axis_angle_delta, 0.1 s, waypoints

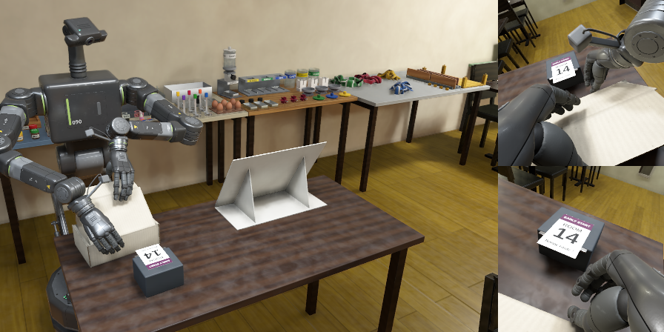R 657 -55 76, -4 42 -91, 99 10 0, 13, tips 15 33 124, 21 61 125, 4 61 126, -12 61 122, -28 63 109. L 485 -22 177, 6 -34 -94, -99 -12 -2, 96, tips 15 13 123, 21 -106 124, 4 -106 125, -13 -107 122, -27 -101 104. Base. Camera 1909 -323 885, -79 47 -40, 50 87 3

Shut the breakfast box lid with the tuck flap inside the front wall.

right position: 0.0 0.0 0.0; gripper: 1.3; thumb: 0.0 0.0 0.0; middle: 0.0 0.0 0.0; ring: 0.0 0.0 -0.1; little: 0.1 -0.1 0.0
left position: 0.6 -0.1 -1.9; rotation: 0.11 -0.99 0.02 12.2; thumb: 0.0 -0.1 0.0; index: 0.0 0.0 0.0; middle: 0.0 0.0 0.0; ring: 0.0 0.0 0.0; little: -0.1 -0.3 -0.2
base: 0.0 -0.1 0.0
